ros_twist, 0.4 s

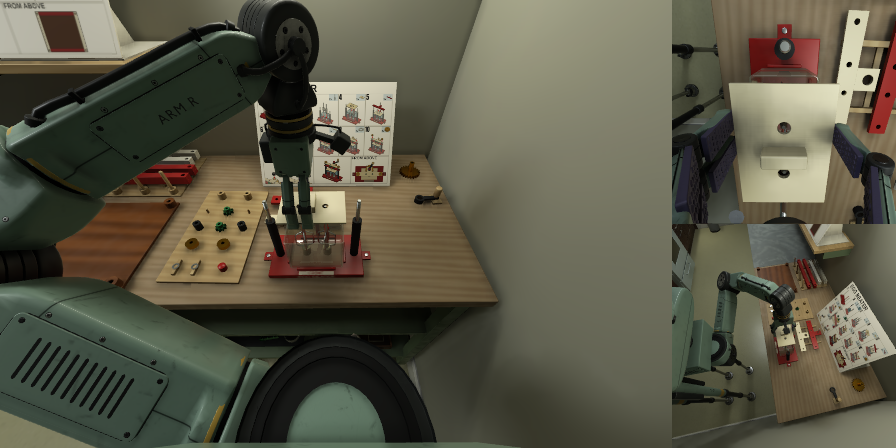R 550 64 180, 0 0 -100, 100 1 0, 87. Base. Head 0 48. Camera 235 0 474, 67 0 -74, 0 -100 0

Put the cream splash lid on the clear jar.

twist: {linear: {x: 0.001, y: 0.000, z: -0.120}, angular: {x: 0.00, y: 0.00, z: 0.00}}
gripper: {position: 0.075}
cmd_vel: {linear: {x: 0.000, y: 0.000}, angular: {z: 0.000}}
head: {pan: 0.00, tilt: 0.00}
